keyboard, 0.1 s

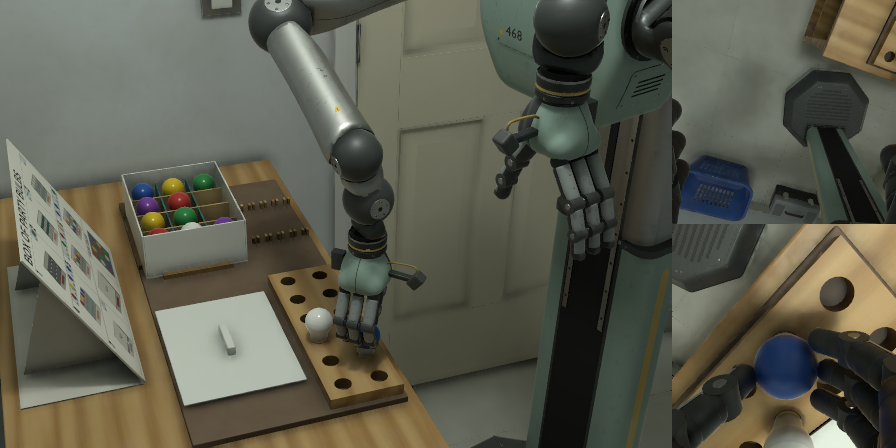R 52 931 1253, 0 100 -1, -40 -1 -92, 39, tips 0 -27 145, 23 24 146, 0 30 147, -23 25 146. L 249 567 988, 0 100 0, -55 0 84, 126, tips 0 76 145, 23 -74 147, 0 -74 147, -23 -74 147. Base. Camera 1014, 0 51 86, 100 0 0

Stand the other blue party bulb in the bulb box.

R> d1 r6 s1 x15 middle 0 -2 0
